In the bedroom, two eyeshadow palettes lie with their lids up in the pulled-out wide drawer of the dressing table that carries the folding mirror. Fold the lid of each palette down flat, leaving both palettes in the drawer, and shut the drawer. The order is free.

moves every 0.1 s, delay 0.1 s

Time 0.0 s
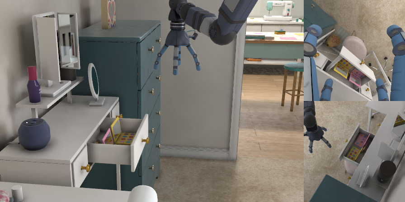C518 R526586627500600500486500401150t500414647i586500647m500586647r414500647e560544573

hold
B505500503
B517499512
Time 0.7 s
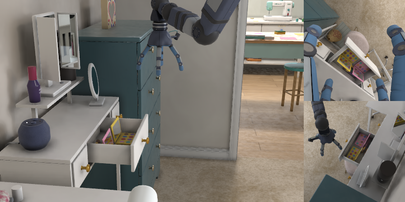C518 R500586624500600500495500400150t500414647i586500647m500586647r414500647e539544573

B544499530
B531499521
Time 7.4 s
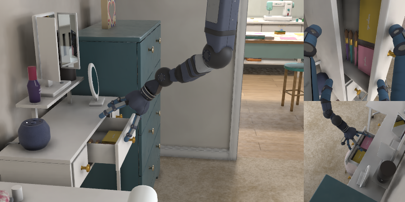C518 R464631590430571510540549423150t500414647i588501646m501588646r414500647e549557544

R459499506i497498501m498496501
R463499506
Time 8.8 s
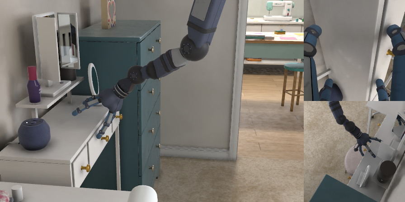C518 R446628592430571510540550423150t500414647i584499647m499584647r414500647e538555552

R542483493i501501500m501501500
R544481493i503501499m501503499
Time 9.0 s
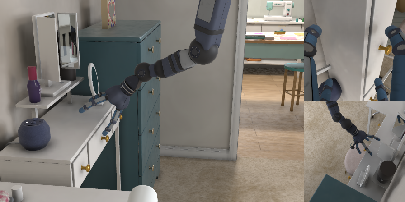C518 R455624591430571510539550423150t500414647i583499647m499583648r414500647e546557547

R541482494m501503499
R532487495
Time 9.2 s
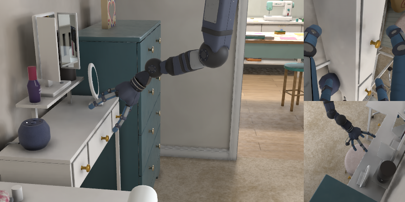C518 R463620590430571510539550423150t500414647i585500647m499585647r414500647e551557541

R521491497
R510496498
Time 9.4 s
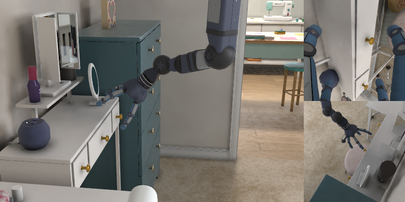C518 R468618589430571510539550423150t500414647i586500647m500585647r414500647e553557538

hold
R500500500
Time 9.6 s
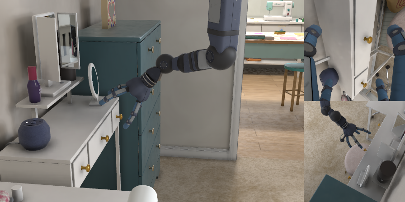C518 R469618589430571510539550423150t500414647i586500647m500585647r414500647e554557538

hold
hold
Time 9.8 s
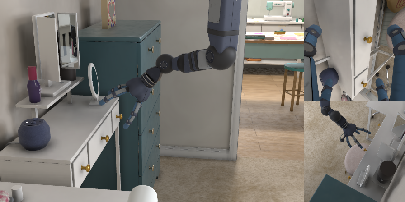C518 R469618589430571510539550423150t500414647i586500647m500585647r414500647e554557538

hold
hold
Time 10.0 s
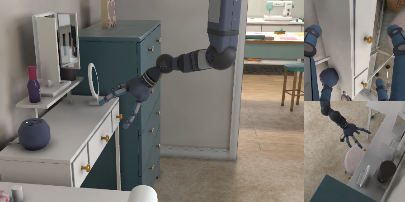C518 R469618589430571510539550423150t500414647i586500647m500585647r414500647e554557538

hold
hold
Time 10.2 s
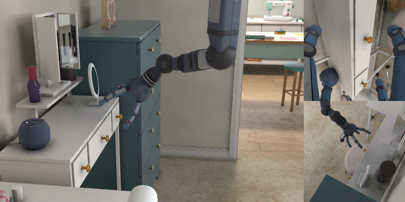C518 R469618589430571510539550423150t500414647i586500647m500585647r414500647e554557538

hold
hold
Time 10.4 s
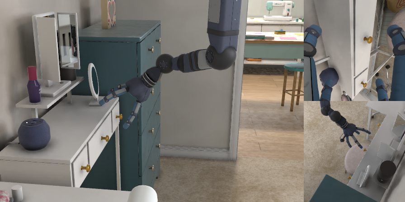C518 R469618589430571510539550423150t500414647i586500647m500585647r414500647e554557538

hold
hold
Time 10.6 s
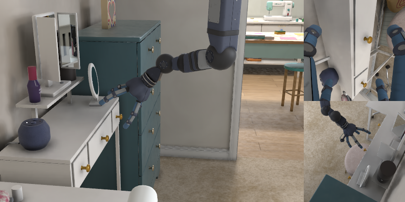C518 R469618589430571510539550423150t500414647i586500647m500585647r414500647e554557538

done
